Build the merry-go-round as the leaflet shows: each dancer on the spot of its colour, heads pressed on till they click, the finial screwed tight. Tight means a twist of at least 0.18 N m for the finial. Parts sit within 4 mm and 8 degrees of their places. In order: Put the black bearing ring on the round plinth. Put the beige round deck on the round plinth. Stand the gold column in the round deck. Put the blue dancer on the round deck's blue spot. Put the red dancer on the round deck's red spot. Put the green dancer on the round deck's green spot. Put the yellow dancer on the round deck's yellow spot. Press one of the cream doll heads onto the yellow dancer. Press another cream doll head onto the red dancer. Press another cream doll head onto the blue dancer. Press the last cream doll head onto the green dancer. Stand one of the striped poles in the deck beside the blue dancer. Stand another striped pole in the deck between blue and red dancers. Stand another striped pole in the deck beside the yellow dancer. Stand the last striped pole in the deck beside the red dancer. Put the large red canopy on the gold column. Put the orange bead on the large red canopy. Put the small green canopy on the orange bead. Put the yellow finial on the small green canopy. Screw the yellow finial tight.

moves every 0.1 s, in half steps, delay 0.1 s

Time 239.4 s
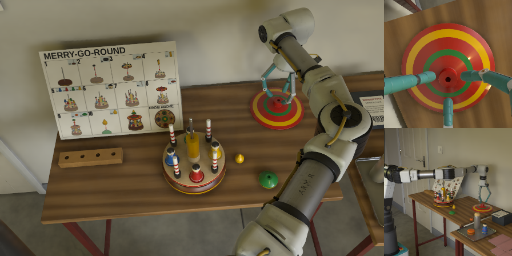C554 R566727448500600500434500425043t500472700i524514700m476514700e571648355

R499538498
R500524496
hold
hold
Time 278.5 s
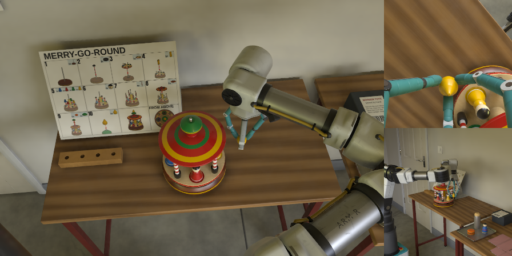C554 R530712395500600501407500463022t500483698i515509699m484509699e594643329

R475412494499454498500
R467416492499450498500
R459422490499448498500
R453424489500448500500
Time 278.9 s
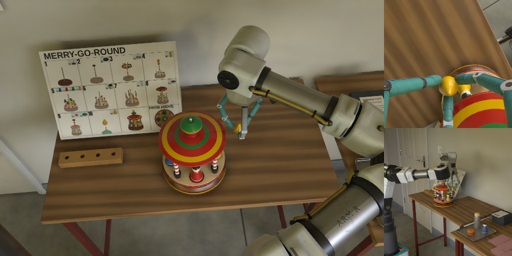C554 R526698395500600500418500442022t500483698i515509699m484509699e592638331

R448428488500448500500
R444432485498448501500e472462524
R439434486498448501500e471462525
R437438485500450500500
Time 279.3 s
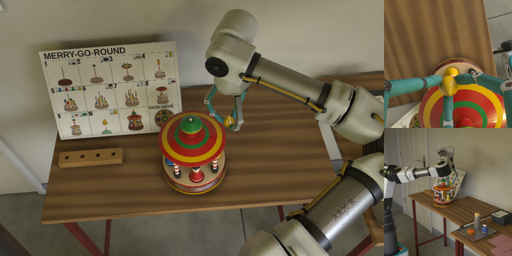C554 R518687393500600500438500422022t500483698i515509699m484509699e588633335

R434442484500450500500
R430446485500450500500
R427450484500448500500
R427452484500448500500
